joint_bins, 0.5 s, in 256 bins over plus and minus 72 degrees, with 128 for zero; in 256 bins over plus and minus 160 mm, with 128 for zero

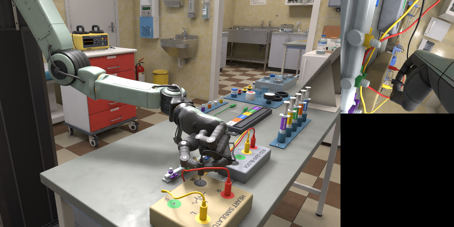R joints -26 20 64 -82 -51 15, 751 87 79, 44 -85 -30, 90 42 11, 0, tips 22 41 129, 25 66 131, 8 55 75, -13 51 67. Torso joints 677. Base. Camera 1053 -318 375, -66 68 -33, 72 70 1

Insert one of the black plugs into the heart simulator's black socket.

128 129 123 124 128 134 0 128 129 128 128 127 128 128 128 128 128 128 128 128 128 128 128
